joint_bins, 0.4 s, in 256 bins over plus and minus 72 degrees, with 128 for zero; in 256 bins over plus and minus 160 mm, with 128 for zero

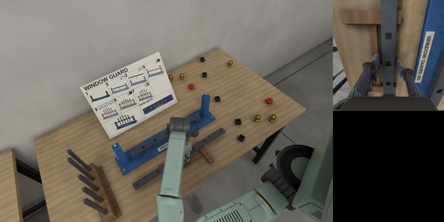R joints -70 91 90 130 89 89 49, 591 28 33, 0 0 -100, 94 -34 0, 43. Torso joints 597. Base. Camera 350 318 874, 43 -42 -80, -78 -62 -9

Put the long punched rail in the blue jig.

128 128 128 128 128 128 128 0 128 128 128 128
